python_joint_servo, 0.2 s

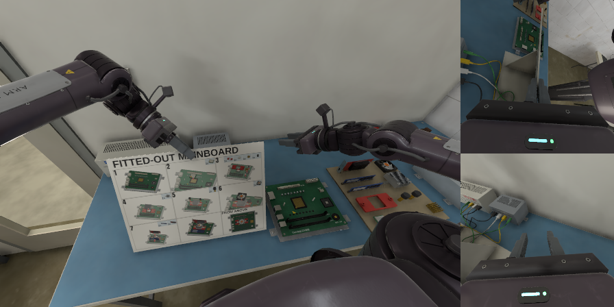R joints 77 117 -89 128 -21 3 -95, 462 -412 190, 80 22 -56, 26 -96 0, 40. L joints 107 10 -105 66 -67 68 -116, 471 -77 254, -54 -54 -64, -83 24 50, 3. Torso joints 736. Base. Head -25 46. Camera 128 -37 598, 63 -29 -72, -42 -91 0
right.servo_j([1.335, 2.045, -1.561, 2.232, -0.369, 0.046, -1.654])
right.gripper.move(0.040)
left.servo_j([1.862, 0.179, -1.826, 1.145, -1.173, 1.188, -2.018])
left.gripper.move(0.003)
torso.move(0.736)
base.move(0.000, 0.000, 0.000)
head.move(-0.435, 0.802)

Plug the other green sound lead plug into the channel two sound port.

left.servo_j([1.900, 0.045, -1.984, 0.948, -1.120, 1.348, -2.066])
left.gripper.move(0.000)
